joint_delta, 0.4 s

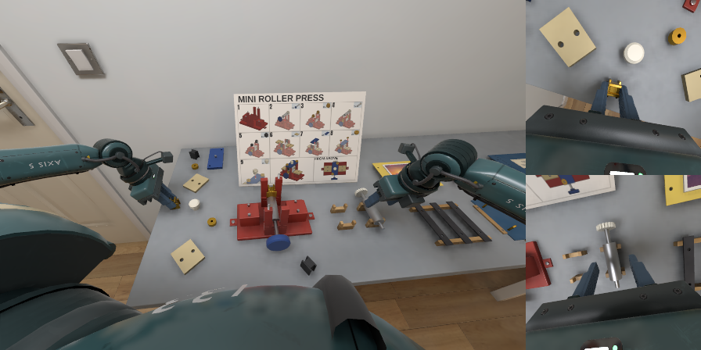R joints 73 45 -79 100 -110 75 29, 522 -173 78, 26 14 -96, 44 -90 -1, 54. L joints 49 92 -72 110 -82 54 -45, 363 412 30, 17 -27 -95, -84 -54 0, 20. Torso joints 366. Base. Camera 107 27 497, 68 23 -70, 32 -95 0

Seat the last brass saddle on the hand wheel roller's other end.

R500500500500500500500500 L518508526530501540528480
